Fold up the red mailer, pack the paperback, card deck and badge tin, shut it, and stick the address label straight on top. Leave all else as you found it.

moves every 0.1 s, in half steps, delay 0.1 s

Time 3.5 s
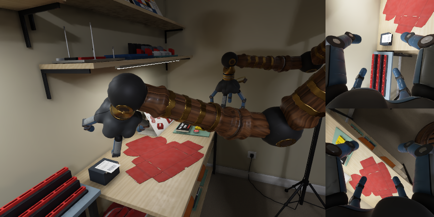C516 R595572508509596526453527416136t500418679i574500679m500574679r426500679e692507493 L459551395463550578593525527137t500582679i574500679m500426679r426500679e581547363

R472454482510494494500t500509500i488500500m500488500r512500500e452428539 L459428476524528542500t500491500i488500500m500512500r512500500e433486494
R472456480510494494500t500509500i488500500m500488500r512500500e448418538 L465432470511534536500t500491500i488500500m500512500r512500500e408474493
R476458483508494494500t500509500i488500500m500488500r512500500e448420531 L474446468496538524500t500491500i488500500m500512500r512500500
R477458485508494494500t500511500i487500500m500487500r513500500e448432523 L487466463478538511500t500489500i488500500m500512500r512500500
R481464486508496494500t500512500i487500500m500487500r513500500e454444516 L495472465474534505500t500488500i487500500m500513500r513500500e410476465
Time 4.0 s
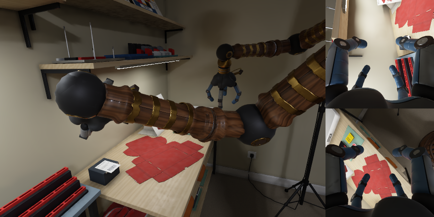C516 R587560505513593536460538417103t500433679i556500679m500556679r444500679e680486502 L451536388480541589588548497103t500567679i556500679m500444679r444500679e557541359

R489474489505498497500t500512500i487500500m500487500r513500500e464456511 L499480475481524503500t500488500i487500500m500513500r513500500e435498449
R492482490502498499500t500513500i487500500m500487500r513500500e473464507 L501486482485516500500t500487500i487500500m500513500r513500500e455516429
R494484492502498499500t500513499i487500499m500487499r513500499e474468505 L502490484488514499500t500487500i487500500m500513500r513500500e461524417
R494484492503498497500t500513499i487500499m500487499r514500499e472470505 L502492484490514499500t500487500i487500500m500513500r513500500e459520414
R491484493503498497500t500513500i487500500m500487500r513500500e472472505 L502494486492514500500t500487500i487500500m500513500r513500500e461512417
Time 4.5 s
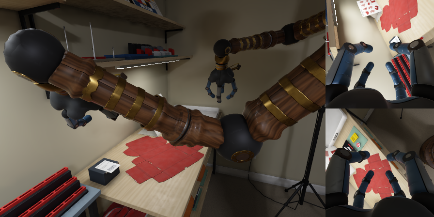C516 R584555503514591540462542417062t500454679i536500679m500536679r464500679e673475505 L451533383496555583585546474063t500546679i536500679m500464680r464500679e544544339

R490484493502498499500t500511500i488500500m500488500r512500500e474470503 L500494485492514500500t500487499i486500499m500514499r514500499e460504420
R492484492502498499500t500512500i488500500m500488500r512500500e475476501 L500494485492516500500t500487499i486500499m500514499r514500499e457496424
R493484494502498499500t500512500i488500500m500488500r511500500 L502492486492516498500t500487499i491500499m500508499r508500499e456490426
R493484494502498499500t500512500i494500499m500494499r506500499 L502490486493516496500t500489501i494500500m500506500r506500500e455484429
R493484494505498497500t500512500i495500499m500495499r505500499 L502490486492516498500t500489500i496500500m500504500r504500500e456478436
